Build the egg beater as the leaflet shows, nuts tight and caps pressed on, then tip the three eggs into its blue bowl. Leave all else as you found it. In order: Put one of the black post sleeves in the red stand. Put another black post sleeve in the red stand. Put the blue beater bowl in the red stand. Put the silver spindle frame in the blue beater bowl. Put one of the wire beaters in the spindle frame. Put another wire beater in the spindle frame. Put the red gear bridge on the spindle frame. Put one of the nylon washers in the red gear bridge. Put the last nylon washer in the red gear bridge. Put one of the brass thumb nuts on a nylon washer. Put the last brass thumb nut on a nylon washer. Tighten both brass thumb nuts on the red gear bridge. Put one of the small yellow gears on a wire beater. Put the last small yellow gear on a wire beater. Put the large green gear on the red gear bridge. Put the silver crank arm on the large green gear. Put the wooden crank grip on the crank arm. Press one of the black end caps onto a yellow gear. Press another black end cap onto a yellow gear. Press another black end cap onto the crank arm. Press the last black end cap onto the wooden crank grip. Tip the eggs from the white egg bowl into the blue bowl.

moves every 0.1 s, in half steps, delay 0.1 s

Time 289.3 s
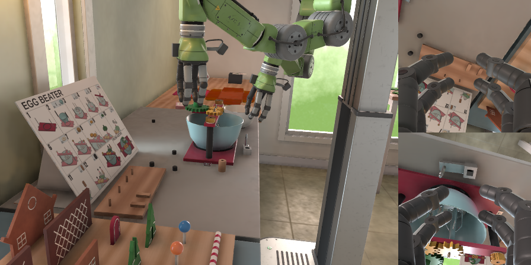C517 R558574548476597502507504400036t518474646i518526646m482526646r482475647e609535610 L502542467500600500527500404027t519521647i518479647m482479647r482521647e566507502

R518580492
R501558496497504500500
R496530499
hold
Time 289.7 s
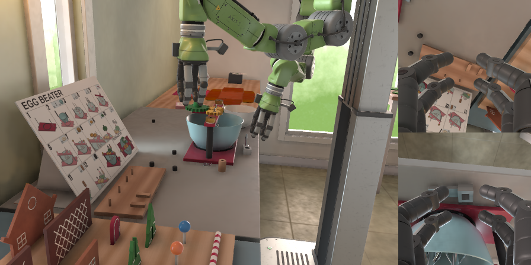C517 R561589546475597502497501400036t518474646i518526646m482526646r482475647e612536613 L502541467500600500527500404027t519521647i518479647m482479647r482521647e565507502

R503500503
hold
R503500503
R499510501
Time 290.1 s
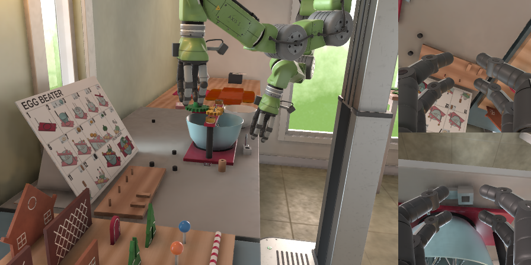C517 R561590546475597501497500400036t518474646i518526646m482526646r482475647e612536614 L502541468500600500527500404027t519521647i518479647m482479647r482521647e566507502

R493524502500498500500
R490540502
R490550502
R490548502
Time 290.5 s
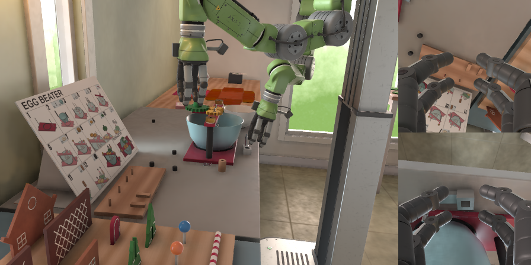C517 R559596546475597501498501400036t518474646i518526646m482526646r482475647e612537614 L502541467500600500527500404027t519521647i518479647m482479647r482521647e565507502

R493536502499500501500
R497522503
R499510501
hold
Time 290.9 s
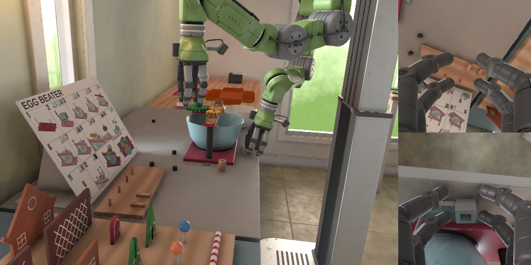C517 R557603546475597501498500400036t518474646i518526646m482526646r482475647e611538613 L502541467500600500527500404027t519521647i518479647m482479647r482521647e566507502

hold
Rr500499500
hold
Rt500502500i500498500m500498500r500502500
Rt500505500i500495500m500496500r500504500
Rm500496500
Rt500504500i500495500m500496500r500504500
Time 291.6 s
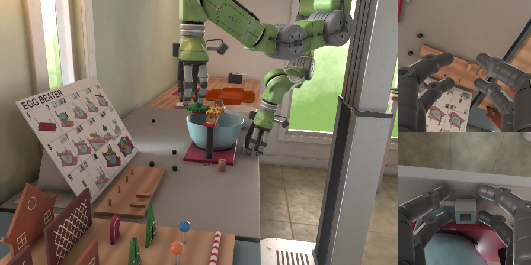C517 R557603546474597501498500400032t518476646i518524646m482524646r482476646e611538613 L502541467500600500527500404027t519521647i518479647m482479647r482521647e565507502

Rt500504500i500495500m500496500r500504500
Rt500504500i500495500m500501500r500504500
Rt500504500i500495500m500501500r500504500
Rt500504500i500495500r500499500
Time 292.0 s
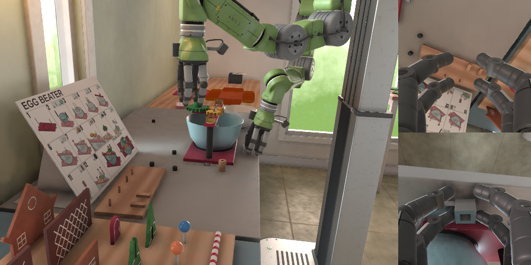C517 R557603546474597501498500400020t518482646i518518646m482522647r482480646e611538613 L502541467500600500527500404027t519521647i518479647m482479647r482521647e566507502

Rt500504500i500495500
Rt500504500i500495500r500498500
Rt500504500i500495500
Rt500504500i500495500
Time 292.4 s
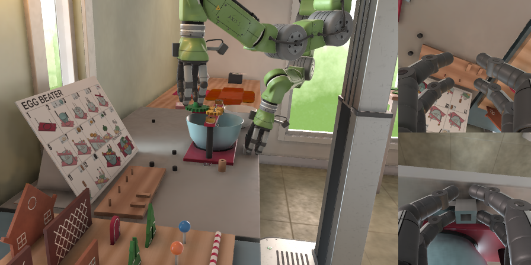C517 R557603546474597501498500400010t518487646i518512647m482523647r482480646e611538613 L502541467500600500527500404027t519521647i518479647m482479647r482521647e566507502

Rt500504500i500495500
Rt500504500i500495500
Rt500504500i500496500
Ri500499500
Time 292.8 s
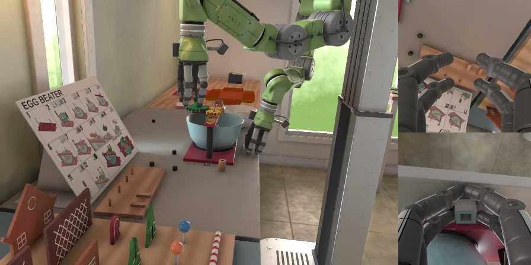C517 R557603546474597501498500400000t518492646i518507647m482523647r482479646e611538613 L502541467500600500527500404027t519521647i518479647m482479647r482521647e566507502

Rt500505498i500491496m500490498r500509498
Rt500503498i500494497m500493498r500506498
Rm500494499r500505499
Rr500505499
hold
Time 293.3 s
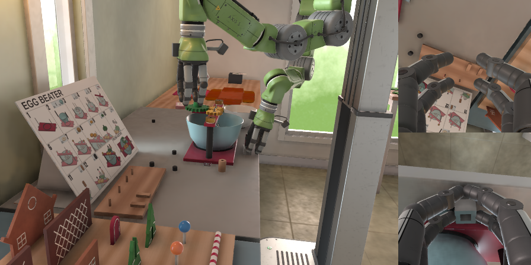C517 R557603546474597501498500400000t518493646i518505646m482521647r482481646e611538613 L502541467500600500527500404027t519521647i518479647m482479647r482521647e566507502

hold
hold
Ri500495498
hold
hold
hold
hold
Ri500496498
Rt500502499
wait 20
R501496501
R501482501
R504462501
R510434501
R517414499500502500500
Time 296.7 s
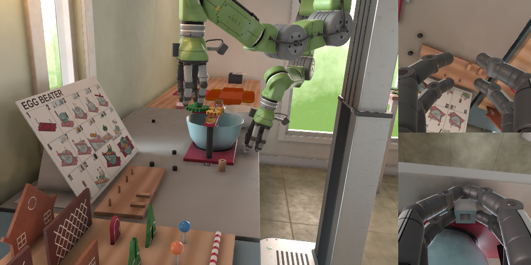C517 R557600546474597501498500400000t518492646i518505646m482521647r482480647e611537613 L502541467500600500527500404027t519521647i518479647m482479647r482521647e566507502

R520398502500506500500
R516388506500506500500i500497498
R492388512500506500500
R464394519503508500500t500502499
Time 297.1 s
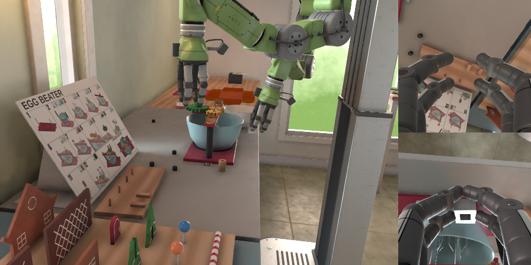C517 R560580547474597501496500400000t518492646i518505646m482521647r482480647e612535613 L502541467500600500527500404027t519521647i518479647m482479647r482521647e566507502

R438406528503508500500
R421418534500508500500i500496499
R410434538500506500500
R405444541501506501500
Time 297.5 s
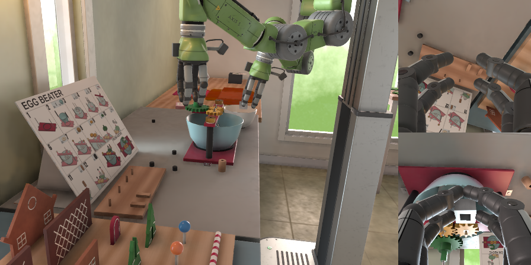C517 R549560552475597502490499400000t518493646i518506646m482521647r482480647e606530608 L502541467500600500527500404027t519521647i518479647m482479647r482521647e565507502

R399456544
R398468545501504501500
R401480545
R406488542
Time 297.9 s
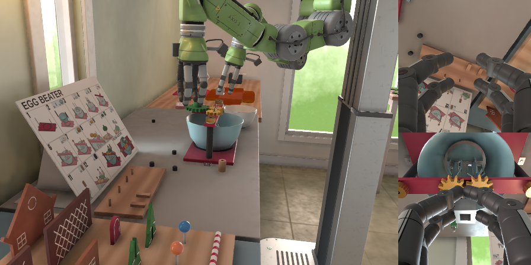C517 R528551560475597503487500401000t518492646i518505646m482521647r482480647e596525603 L502541467500600500527500404027t519521647i518479647m482479647r482521647e566507502

R425496535
R449500527
R475500516
hold
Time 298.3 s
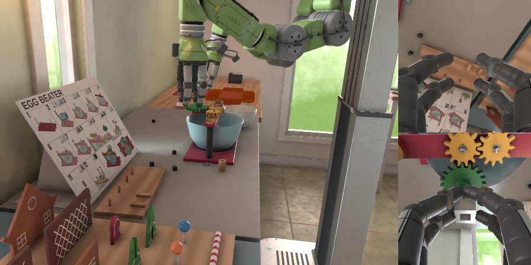C517 R511550568475597503487500401000t518492646i518505646m482521647r482480647e586523602 L502542467500600500527500404027t519521647i518479647m482479647r482521647e566507502

hold
hold
hold
hold
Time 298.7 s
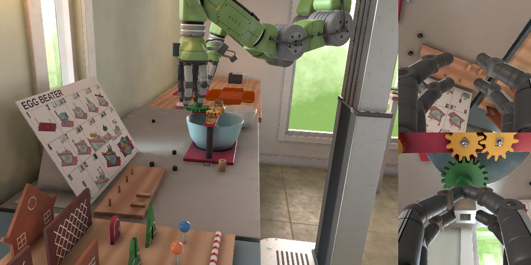C517 R510550568475597504487500401000t518492646i518505646m482521647r482480647e586523602 L503541467500600500527500404027t519521647i518479647m482479647r482521647e566507502

hold
hold
R503504503504502498500
R503510503508502500500
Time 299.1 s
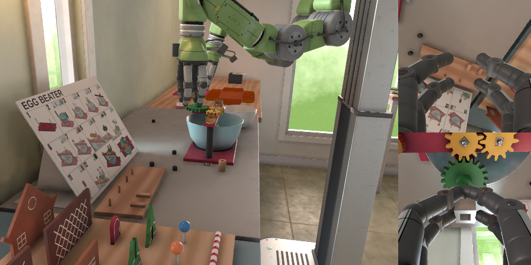C517 R510550568475597504487500401000t518492646i518505646m482521647r482480647e586523602 L502542467500600500527500404027t519521647i518479647m482479647r482521647e566507502

R503516503
R504518501
R503518503
R501514501
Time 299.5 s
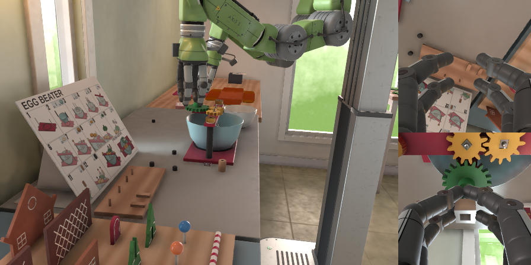C517 R510553568475597507486504401000t518492646i518505646m482521647r482480647e586524601 L502542467500600500527500404027t519521647i518479647m482479647r482521647e566507502

hold
hold
R503498503
hold
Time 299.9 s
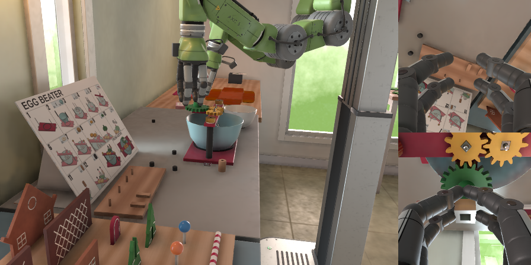C517 R510555568475597507486504401000t518492646i518505646m482521647r482480647e586525602 L502541468500600500527500404027t519521647i518479647m482479647r482521647e566507502

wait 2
R501502501
R501508501
R503510503
R503510503500500500500
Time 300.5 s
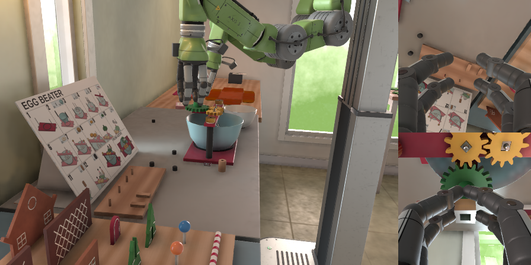C517 R510556568475597507486504401000t518492646i518505646m482521647r482480647e587525602 L502541467500600500527500404027t519521647i518479647m482479647r482521647e566507502

R503510503
R504510501
R501510501
R501510501
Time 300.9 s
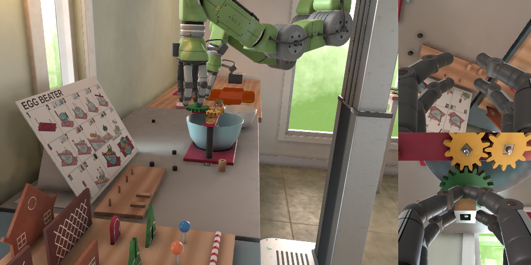C517 R510559568475597507486504401000t518492646i518505646m482521647r482480647e587526602 L502541467500600500527500404027t519521647i518479647m482479647r482521647e566507502

R501510501
R503510503
R503508503
R503504503
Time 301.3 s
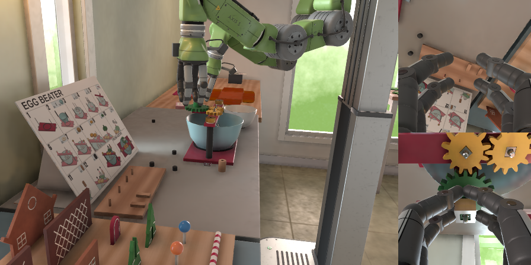C517 R510561568475597507486504401000t518492646i518505646m482521647r482480647e588527602 L502541467500600500527500404027t519521647i518479647m482479647r482521647e566507502

hold
hold
R501500501
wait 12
L512516516503516500500t500503500i500497500m500497500r500503500
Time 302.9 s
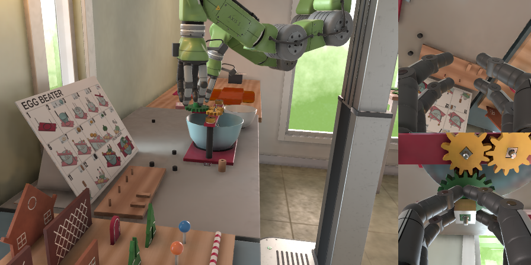C517 R510562568475597507486504401000t518492646i518505646m482521647r482480647e588527602 L502541467500600500527500404027t519521647i518479647m482479647r482521647e566507502

R501498501t500496500i500504500m500498499r500502499 L523536531507536498500
Rt500486501i500515501m500502500r500497500 L532554545511560497500i500498500
R503496503t500482500i500521500m500505500r500494500 L537562552515578498500
R507482501t500486500m500505500r500494500 L538564553520588502500
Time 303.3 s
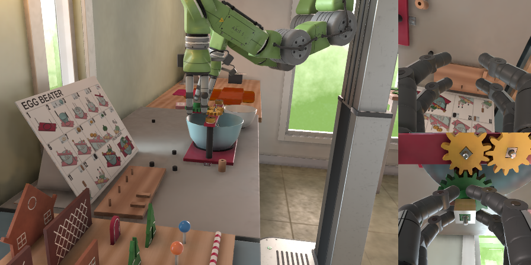C517 R510562568475597507486504401014t518483647i518513647m482522646r482478647e588527602 L507550474502600506496506400032t519524647i518476647m482476647r482523647e570510505

R510464501i500510500r500496500 L535562550521592503500
R513446506 L534560549522592506500
R514438520 L532560548523590510500
R510440555498502496500t500501500i500499500 L531558546525590511500
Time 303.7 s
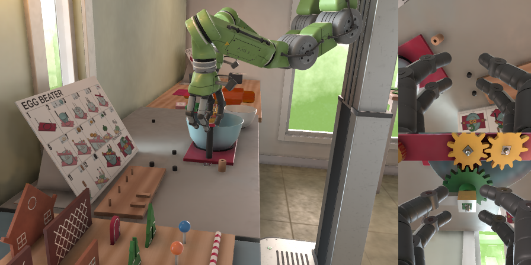C517 R512554569475597507486504401037t518473646i518526647m482526647r482474647e588525602 L514563485507598518436518426032t519524647i518476647m482476647r482524647e576514509

R502448588498504493500i500499500 L529558545525590514500
R489470611497504492500 L530560548527588518500
R480494619498504490500 L533562551528586520500
R473518618498504490500 L533566553528584522500
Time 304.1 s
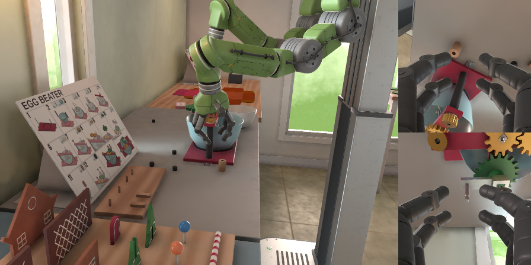C517 R511545587479598505484502401035t518474646i518526647m482526647r482474647e588521607 L520576495512595530403518483032t519524647i518476647m482476647r482524647e580516511

R468534611498506490500 L534566552527576524500
R466546607497506489500 L529556545522558520500
R463550604497506489500 L522540533515538513500
R465554603498506490500 L511520518507520507500
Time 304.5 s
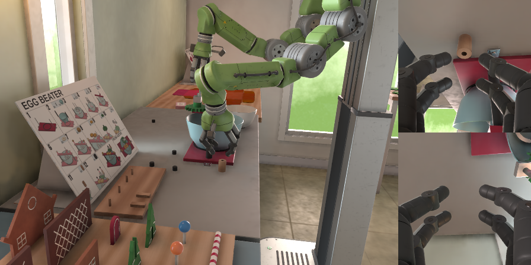C517 R505553610488599503481501402035t518474646i518526647m482526647r482474647e583521615 L526589505516590539406502533032t519524647i518476647m482476647r482524647e584520514

R465556603498506490500e468486533 Le499466499
R465556603498506493500e465482536 Le497464497
R466554601498506493500 Le497468497
R469552598498504493500 Le499472499
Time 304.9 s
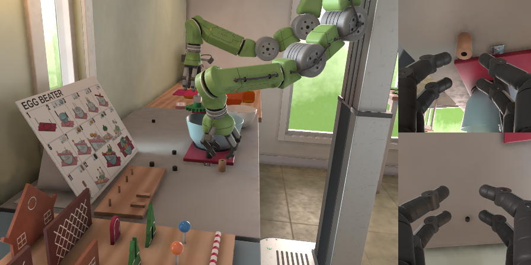C517 R497565631496600501477500403035t518474646i518526647m482526647r482474647e576519622 L527590506517590540408500539032t519524647i518476647m482476647r482524647e585520514

R471548592500504494500 L503498500
R477538574500504497500
R484526550 Le497472497
R493512526 Le497472497
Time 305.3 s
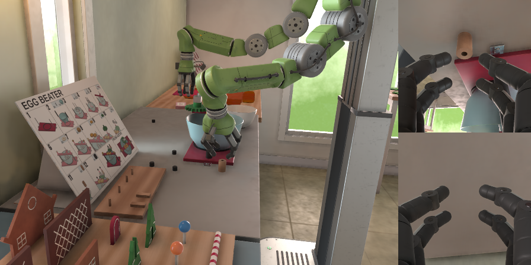C517 R491574648500600500474500403035t518474646i518526647m482526647r482474647e567517630 L527590506517590540408500538032t519524647i518476647m482476647r482524647e585520514

R499502507501500501500
hold
hold
hold
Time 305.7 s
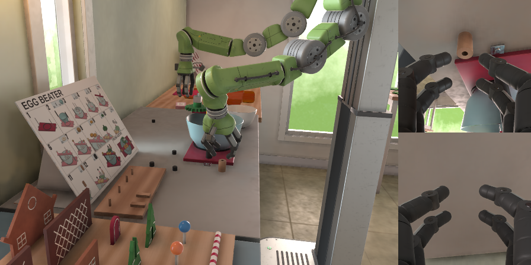C517 R491575650500600500474500403035t518474646i518526647m482526647r482474647e565516632 L527590506517590540408500538032t519524647i518476647m482476647r482524647e584517514

hold
R501500499
R501500499 L501500501
hold
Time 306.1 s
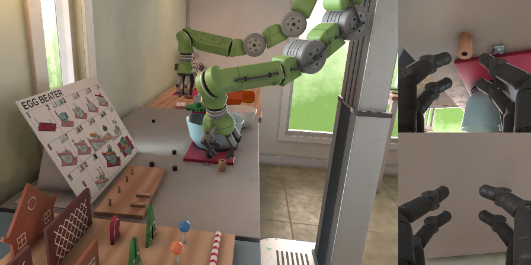C517 R490575650500600500474500403035t518474646i518526647m482526647r482474647e565516632 L527590506517590540408500538032t519524647i518476647m482476647r482524647e584517514

hold
hold
L504508504
L506518508
L508526512
